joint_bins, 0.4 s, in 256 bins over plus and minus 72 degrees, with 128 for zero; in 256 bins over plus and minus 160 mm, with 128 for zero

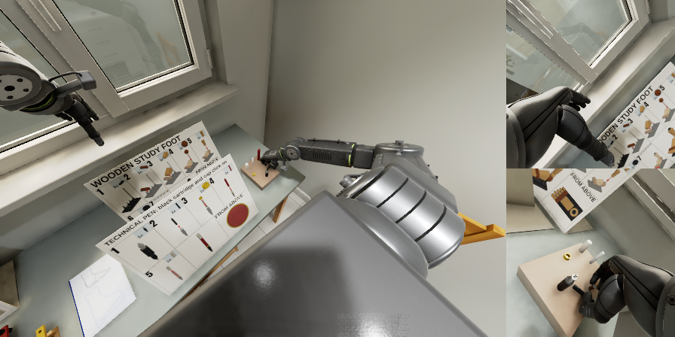R joints 4 65 -34 94 65 -27 -7, 443 -375 54, 1 0 -100, 92 38 1, 7, tips 14 25 90, 15 54 91, 5 36 62, -8 34 56, -18 33 50. L joints 123 29 -112 101 81 -67 74, 564 75 442, 0 0 -100, -100 0 0, 81, tips 13 10 103, 18 -89 104, 3 -90 105, -11 -90 102, -24 -88 86. Torso joints 791. Base. Head -36 55. Camera 112 -44 710, 46 -33 -82, -59 -81 0

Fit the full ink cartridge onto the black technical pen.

130 124 126 122 130 129 123 24 128 128 128 128 128 128 128 128 128 128 128 128 128 128 128 128 128 128 128 128 128 128 255 128 128 128 128 128 128 128 128 128 128 128 128 128 128 128 128 128 128 128 128 128
